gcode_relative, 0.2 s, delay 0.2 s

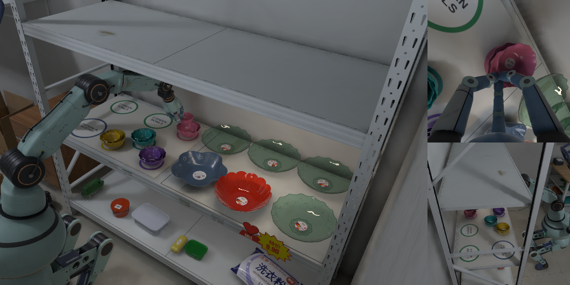R 725 -139 106, 37 -7 -93, 29 -94 19, 0, tips 0 -6 146, 8 5 146, -6 3 145. Base. Camera -516 -1087 1070, 70 42 -58, 53 -85 4

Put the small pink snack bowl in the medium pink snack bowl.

G91 G1 X0.0 Y-12.9 Z-9.6 A0.5 B1.4 C-1.1 S4.9
M100 (middle) 1.1 1.1 0.0
